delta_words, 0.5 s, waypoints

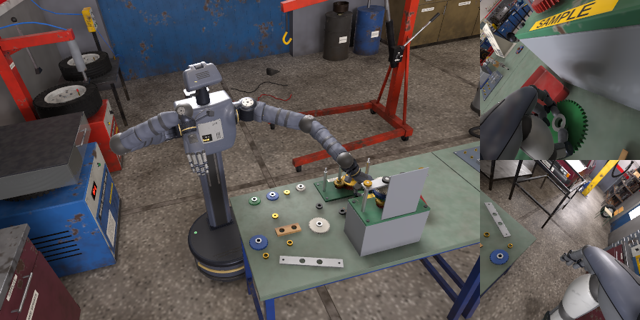R -231 819 1089, 0 100 0, 33 0 -94, 96, tips 15 -12 123, 21 106 124, 4 106 125, -13 107 122, -28 104 102. L 485 1145 1169, 1 100 1, -96 0 28, 12, tips 18 -28 107, 18 -65 108, 6 -45 63, -11 -43 56, -22 -41 51. Base. Camera 1230, -5 60 80, 100 9 0

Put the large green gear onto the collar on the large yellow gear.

R away 1 tipaway 0 L left 3 up 81 away 89 cw 4 tipleft 1 close 12t502475486i505523485m500500500r500500500l500500500 B500500500
